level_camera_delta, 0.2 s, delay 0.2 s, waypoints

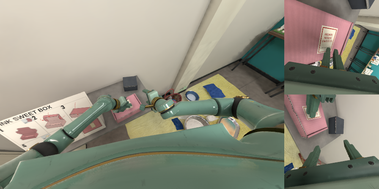R 32 507 308, -38 63 68, -31 -78 54, 69. L -85 619 299, 54 78 32, 67 -63 39, 10. Base. Head -10 58. Camera 1530, 1 84 54, 100 -1 0

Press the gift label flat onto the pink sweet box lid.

R500500500 L462431491500500500560 B500500500 E500500
